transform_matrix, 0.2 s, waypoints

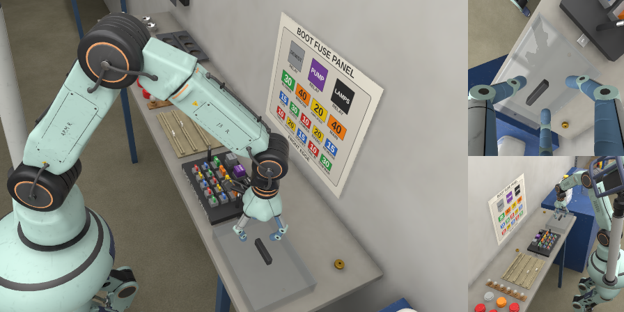R 401 -243 996, 1 0 -100, 99 14 1, 68, tips 0 -42 146, 36 21 147, -36 20 146. Base. Camera 61 -675 1753, 37 63 -69, 89 -44 7
matrix: -0.141 0.990 0.007 0.401 0.990 0.141 0.003 -0.243 0.002 0.008 -1.000 0.996; gripper: 0.068; thumb: 0.000 -0.042 0.146; index: 0.036 0.021 0.147; middle: -0.036 0.020 0.146
base: 0.000 0.000 0.000

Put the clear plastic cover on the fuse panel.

matrix: -0.141 0.990 0.007 0.398 0.990 0.141 -0.004 -0.253 -0.005 0.007 -1.000 0.986; middle: -0.037 0.021 0.146
